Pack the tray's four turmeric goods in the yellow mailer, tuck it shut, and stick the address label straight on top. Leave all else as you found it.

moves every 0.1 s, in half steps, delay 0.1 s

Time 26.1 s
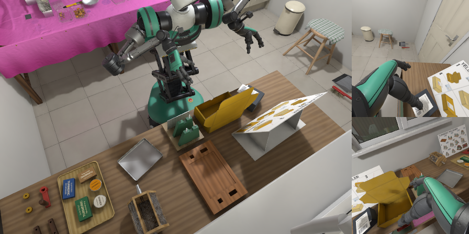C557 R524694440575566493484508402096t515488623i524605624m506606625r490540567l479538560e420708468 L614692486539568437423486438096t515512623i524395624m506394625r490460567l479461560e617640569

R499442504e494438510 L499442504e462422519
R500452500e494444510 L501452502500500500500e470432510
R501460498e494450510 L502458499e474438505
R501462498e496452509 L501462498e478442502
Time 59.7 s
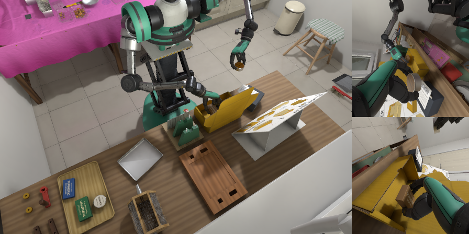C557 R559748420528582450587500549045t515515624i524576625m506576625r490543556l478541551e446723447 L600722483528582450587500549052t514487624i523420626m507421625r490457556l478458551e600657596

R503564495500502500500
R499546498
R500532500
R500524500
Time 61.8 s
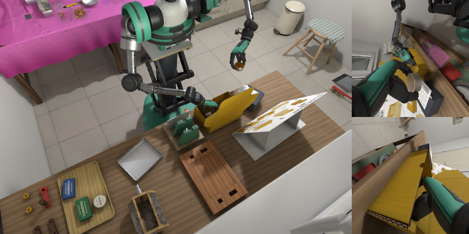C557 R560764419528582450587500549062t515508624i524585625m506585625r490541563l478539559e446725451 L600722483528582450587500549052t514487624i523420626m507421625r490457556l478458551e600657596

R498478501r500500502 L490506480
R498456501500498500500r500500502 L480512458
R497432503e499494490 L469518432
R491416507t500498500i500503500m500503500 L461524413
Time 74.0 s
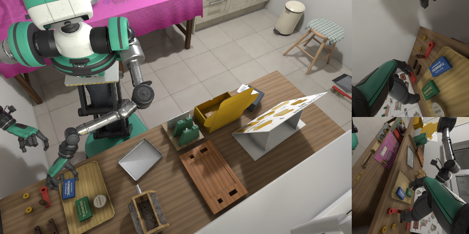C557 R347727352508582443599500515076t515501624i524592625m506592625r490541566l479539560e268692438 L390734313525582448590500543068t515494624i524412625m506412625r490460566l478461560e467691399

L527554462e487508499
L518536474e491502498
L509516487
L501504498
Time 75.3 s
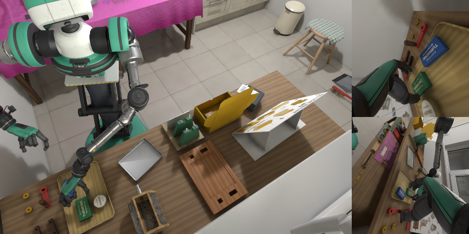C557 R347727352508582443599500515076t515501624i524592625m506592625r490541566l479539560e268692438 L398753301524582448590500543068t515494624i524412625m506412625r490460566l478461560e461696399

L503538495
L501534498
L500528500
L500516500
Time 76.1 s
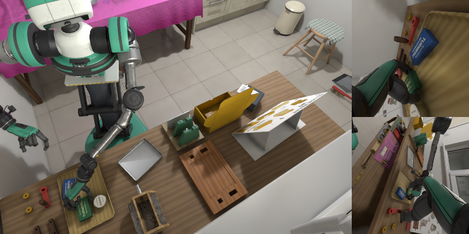C557 R347727352508582443599500515076t515501624i524592625m506592625r490541566l479539560e268692438 L398764300524582448590501543067t515494624i523412625m506412625r490460566l478461560e456699399

Lt500494500i501506500m500505500
Lt500494500m500505500
Lt500495500m500505500
Lt500495500i501506500m500505500
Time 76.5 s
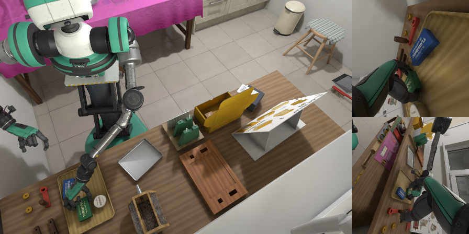C557 R347727352508582443599500515076t515501624i524592625m506592625r490541566l479539560e268692438 L398764300524582448590501543059t515489624i523414625m506417625r490460566l478461560e456699399

Lm500505500
Lt500501500i501506500m500501500
hold
Li501505500
Li501505500
hold
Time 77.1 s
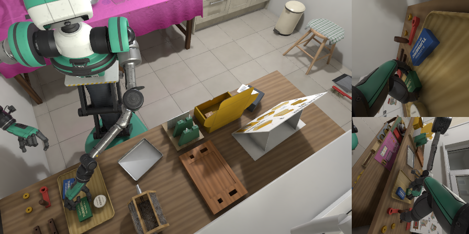C557 R347727352508582443599500515076t515501624i524592625m506592625r490541566l479539560e268692438 L398763299524582448590501543055t515488624i523418625m506419626r490460566l478461560e456699399

Li501505500
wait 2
Li500501500
Lt500495500i500502500m500502499
Lt500491500i500504500m500505499r500499498l501500498
Lt500488499i500506500m500506499r500500497
Li500507500l501500497
Lt500490499i500508500m500508499r500500497
Lt500490499r500500497l501500497
Lr500500497
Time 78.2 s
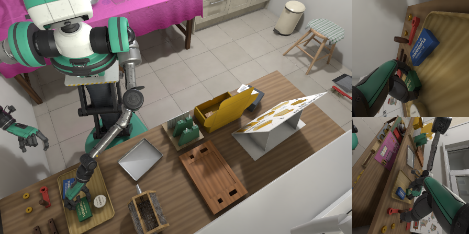C557 R347727352508582443599500515076t515501624i524592625m506592625r490541566l479539560e268692438 L398763300524582448590501543051t515485624i523419625m506420625r490460563l479461557e456699399

Lr500500497l500500498
R503502497 L504502501r500499497l500500498
R515510486 L504484501
R531518469500498500500 L505458503r500499498l500499498
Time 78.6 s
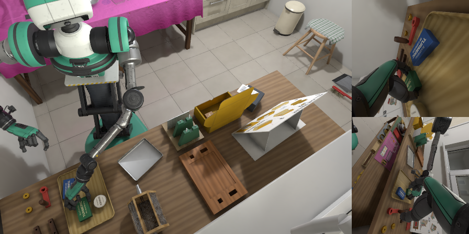C557 R348727352508582443599500515076t515501624i524592625m506592625r490541566l479539560e268692438 L398763300524582448590501543050t515485624i523420625m506420625r490460559l479461554e456699399

R548530449500496500500 L507426511500502500500
R562540437500496500500 L511410526500504500500e562466499
R571544433500494500500 L518410549500508500500t500488498i500505499r500499499l500499499
R573544432500494500500 L525418570502510499500
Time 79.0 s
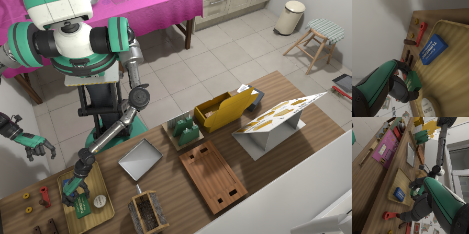C557 R357734342510582444599500517076t515501624i524592625m506592625r490541566l479539560e277703426 L400750302523582448591501542050t515486624i523421626m506421625r490459557l479460552e465695399

R571544433500494500500 L530426579502512499500
R567544436 L529428581500512500500r499499499l500499499
R555536450498496499500 L529432583502512499500
R538524465 L529432583502514499500
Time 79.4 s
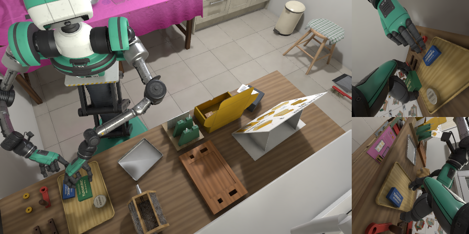C557 R373743327512582445598500521076t515501624i524592625m506592625r490541566l479539560e295713412 L405734318519582445594501534050t515486624i523421625m506421625r490458556l478459551e483689405

R518512483 L527428584502514499500
L527428584502512499500
R498500501500500500500 L529430583502512499500
L529432583502514499500e553458550
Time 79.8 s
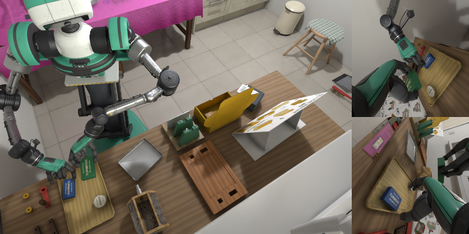C557 R378746322513582444597500523076t515501624i524592625m506592625r490541566l479539560e301714408 L411719336514582444597501525050t515486624i523421625m506421625r490458556l478458551e497683415

L529432581502514499500
L528434577502512499500
L521448563502510499500
L514462544
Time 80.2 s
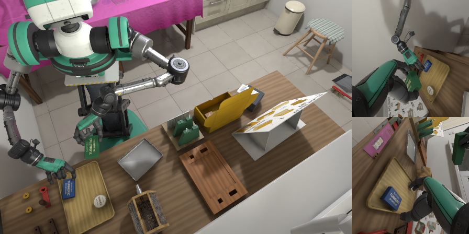C557 R378747322513582444597500523076t515501624i524592625m506592625r490541566l479539560e301714408 L417704353509582443599501516050t515486624i523421625m506421625r490458556l478458551e507675426

L508480523502504499500
hold
L500500500500500500500t501488499r500499500
L500500500
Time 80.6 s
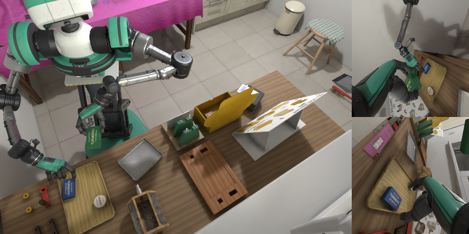C557 R378746322513582444597500523076t515501624i524592625m506592625r490541566l479539560e301714408 L419699359507582443599500513050t515486624i523421625m506421625r490458556l478458551e510673430

hold
hold
hold
R502516491
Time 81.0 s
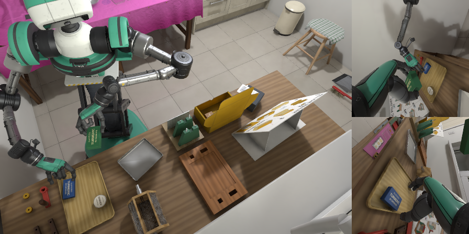C557 R378746322513582444597500523076t515501624i524592625m506592625r490541566l479539560e301714408 L419700359507582443599500513050t516486624i523421625m506421625r490457556l478458551e510673430

R502534485
R503542482
R503540482500502500500
R503538487
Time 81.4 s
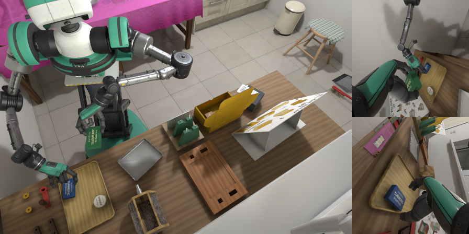C557 R379754319513582444597500523076t515501624i524592625m506592625r490541566l479539560e303715408 L419700359507582443599500513050t516486624i523421625m506421625r490457556l478458551e510673430

R500534494
R499528498
R498524501t500503500i500497500m500497500
R500516500t500509500i500492500m500492500
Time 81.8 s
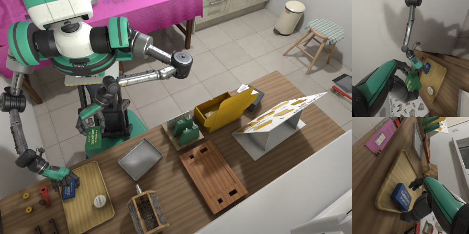C557 R379761318512582444598500522076t515501624i524592625m506592625r490541566l479539560e306717407 L419700359507582443599500513050t516486624i523421625m506421625r490457556l478458551e510673430

R500508500t500502500i500499500m500499500
Rt500506500i500498500m500497500r500500499l500500499
R501500502t500502500i500498500m500498500r500499500l501500500
Rt500504500i500495500m500495500l501500500
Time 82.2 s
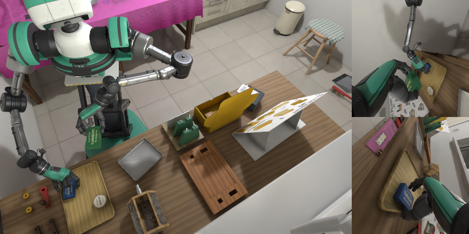C557 R379762318512582444598500522066t515507624i524588625m506588625r490541565l479539559e307717408 L419700359507582443599501513050t516486624i523421625m506421625r490457556l478458551e510673430

Rt500504500i500495500m500495500r500500501l500500501
Rt500501500i500499500m500499500l499500500
R500502500t500506500i500498500m500498500r500500499l500500499
R500506500t500501500i500498500m500498500r500501500l501500500
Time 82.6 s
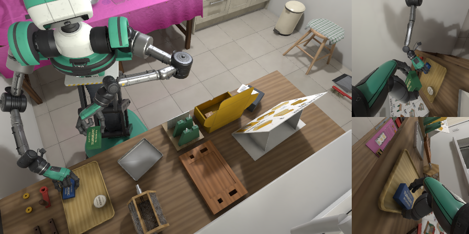C557 R379762318512582444598500522058t515511624i524583625m506583625r490540566l478539560e307717408 L419700359507582443599501513050t516486624i523421625m506421625r490457556l478458551e510673430

R500506500t500502500i500498500r500501500l501500500
R500504500t500506500i500496500m500495500r500500499l500500499
Rt500502500i500497500m500497500r500499500l499500500
Rt501504500i500495500m500495500l500500501
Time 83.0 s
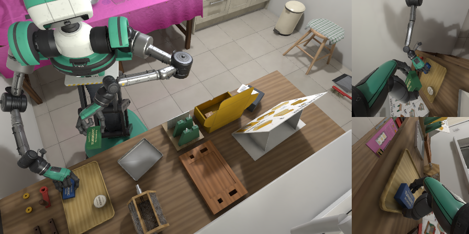C557 R379763318512582444598500522050t514514624i524580625m506580625r490540565l479539559e307717408 L419700359507582443599501513050t516486624i523421625m506421625r490457556l478458551e510673430

Rt501504500i500495500m500495500r500500501l500500501
Rt501500500i500495500m500495500
Rt502503500i500499500m500499500
Rt502508499i500498499m500498499r500500498l501500498
Rt502513498i499497499m500497498r500500497
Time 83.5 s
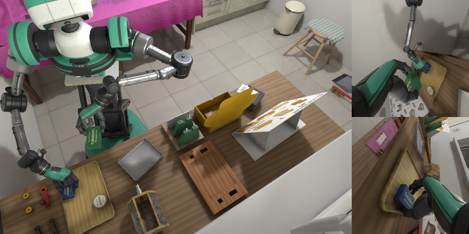C557 R379763318512582444598500522047t513514624i524576626m506576626r490540566l478539560e307717408 L419700359507582443599501513050t516486624i523421625m506421625r490457556l478458551e510673430

Rt502513498i499496499m500496498l501500497
Rt502513499i499494500m500494499r500500497l501500497
Rt502511499r500500497
Rr500500497l501500497
Ri500494499r500500497
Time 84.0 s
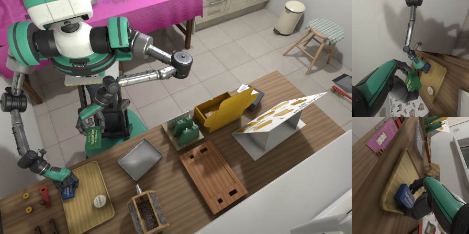C557 R379763318512582444598500522045t514516624i523576626m506576625r490540562l479539556e307717408 L419700359507582443599500513050t516486624i523421625m506421625r490457556l478458551e510673430

hold
R500498500r500501497l500500498
R500480500
R501456502
R493430512t500512498r499501499l500501499
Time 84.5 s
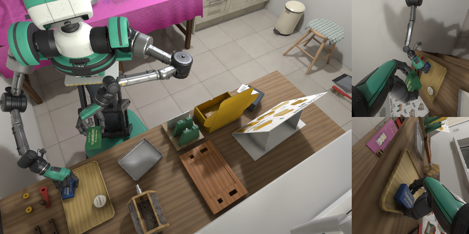C557 R379762318512582444598500522045t515516624i524576625m507576625r491540558l479539553e307717408 L419700359507582443599500513050t516486624i523421625m506421625r490457556l478458551e510673430

R481414528
R466420549500504500500
R454436567r500501499l500501499
R447446577500506500500
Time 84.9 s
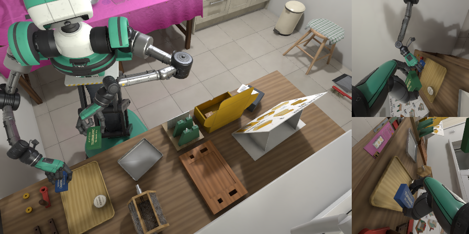C557 R375746324512582444598500521045t514516624i524576625m507576625r490541557l479540552e298714410 L419700359507582443599501513050t516486624i523421625m506421625r490457556l478458551e510673430

R445448579500506500500
R445450579502506499500r500502499l500501499
R447450579502504499500
R447452577500504500500e429430567
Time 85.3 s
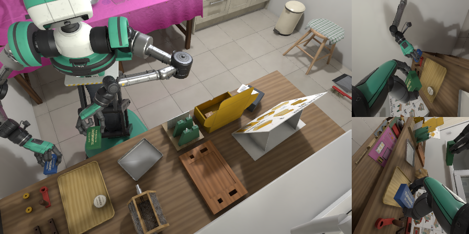C557 R363735340509582443599500516045t514516624i524576625m507576625r490542556l478541551e281706423 L419700359507582443599501513050t516486624i523421625m506421625r490457556l478458551e510673430

R450454574500506500500
R461462561
R474472542
R486486523
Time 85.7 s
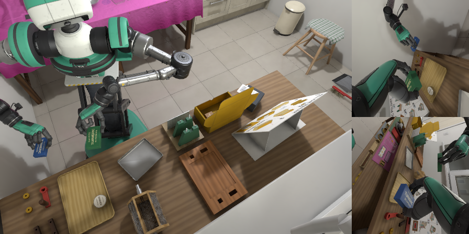C557 R352725356508582443599500513045t514516624i524576625m507576625r490543556l478542550e267689437 L419699359507582443599501513050t516486624i523421625m506421625r490457556l478458551e510673430

Re496490509
R500498500
hold
hold
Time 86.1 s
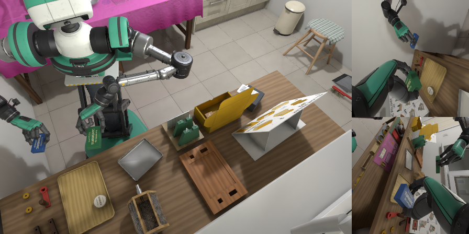C557 R351723358508582443599500513045t514516624i524576625m507576625r490543556l478542550e266686440 L419699359507582443599501513050t516486624i523421625m506421625r490457556l478458551e510672430

B499502501
B499506503
B498512505
B496518507
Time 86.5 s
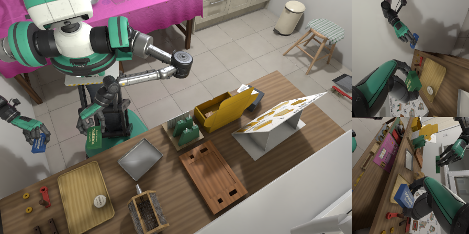C557 R352723359508582443599500513045t514516624i524576625m507576625r490543556l478542550e267685440 L419700359507582443599500513050t516486624i523421625m506421625r490457556l478458551e511673431

B495523509
B494527511
B493531513
B492535515
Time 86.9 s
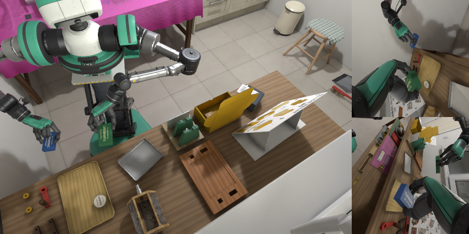C557 R364723361509582443599500516045t514516624i524576625m507576625r490543556l478542550e277685440 L432700363509582444599500516050t516486624i523421625m506421625r490457556l478458551e521673437

B491539517
B490543518
B489547519
Lt502488499 B488550521
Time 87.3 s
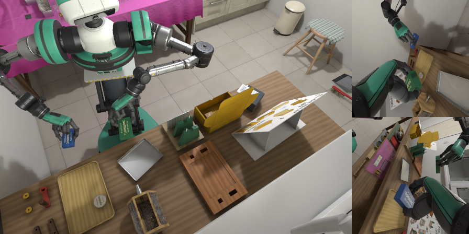C557 R385723366512582444598500521045t514516624i524576625m507576625r490543556l478542550e294685440 L452700371512582444598500521050t516486624i523421625m506421625r490457556l478458551e538673450

B488552522
B488553523
B487554523
B487555523
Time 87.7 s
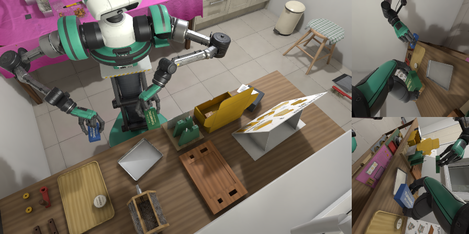C557 R413723374516582445596500527045t514516624i524576625m507576625r490543556l478542550e317685442 L480700384515582445596500527050t517486624i523421625m506421625r490457556l478458551e560673468

B487556524
B487557524
Lt499488499 B487556524
B487555523
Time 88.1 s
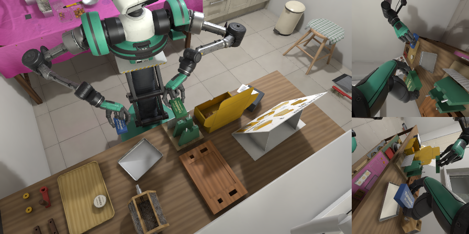C557 R443723385520582446594500534045t514516624i524576625m507576625r490543556l478542550e342685446 L509700400519582446594500534050t517486624i523421625m506421625r490457556l478458551e583673489

B487553522
B488551521
B489549521
B489546520
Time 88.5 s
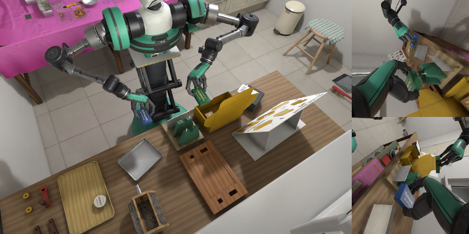C557 R470723397523582447592500540045t514516624i524576625m507576625r490543556l478542550e365685452 L535700417522582447592501540050t516486625i523421625m506421625r490457556l478458551e603673511

B490543518
B491539516
B492535515
B493531513
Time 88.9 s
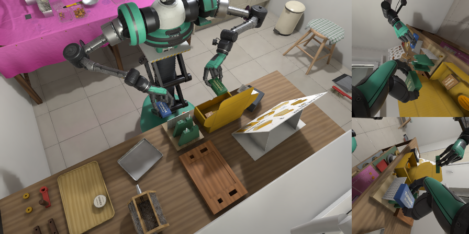C557 R492723409526582449589500545045t514516624i524576625m507576625r490543556l478542550e384685457 L556700432525582449589501545050t516486625i523421625m506421625r490457556l478458551e618673529

B494527511
R498500499 B495522509
B496516507
B498511505
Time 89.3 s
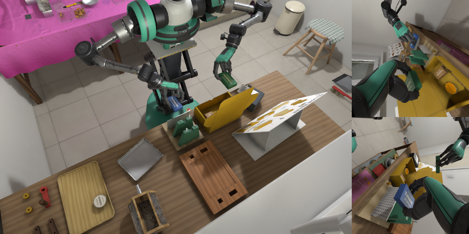C557 R505723417528582450588500548045t514516624i524576625m507576625r490543556l478542550e396685461 L568700442527582450588501548050t516486625i523421625m506421625r490457556l478458551e627673542

B499506503
hold
hold
hold
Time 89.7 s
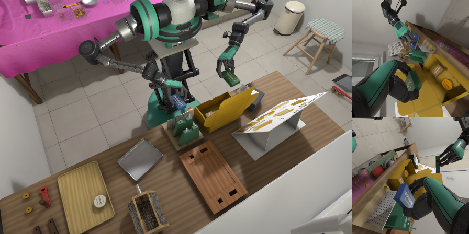C557 R509723419528582450587500549045t514516624i524576625m507576625r490543556l478542550e399686462 L572700444528582450587501549050t516486625i523421625m506421625r490457556l478458551e629673545

hold
hold
L503518497
L506540490
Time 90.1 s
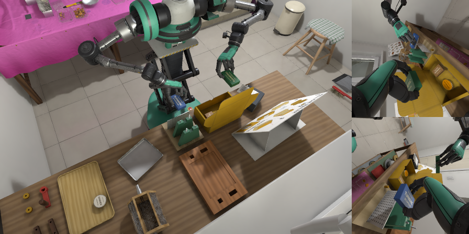C557 R508723419528582450587500549045t514516624i524576625m507576625r490543556l478542550e399686462 L571700444528582450587500549050t516486625i523421625m506421625r490457556l478458551e629673545

L508564483
L511582478t499488498m500506499
L514592477
L514594477
